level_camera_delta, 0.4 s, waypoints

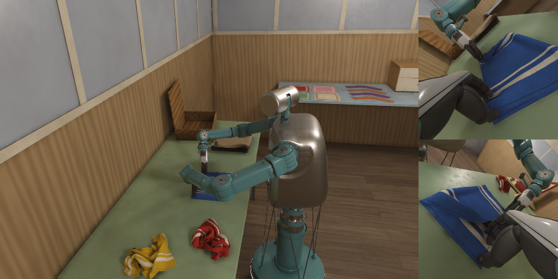R -58 1013 1670, 0 100 0, -5 0 -100, 41, tips 9 14 124, 21 83 126, 4 57 126. L -116 1022 1454, 0 100 0, -5 0 -100, 30, tips 15 -24 124, 21 -69 125, 4 -69 125. Base. Camera 1040, -1 43 90, 100 3 0

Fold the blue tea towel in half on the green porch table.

R507501573500500500499t500500500i500500500m500501500 L500500500500500500501t500500500i500499500m500499500 B500500500
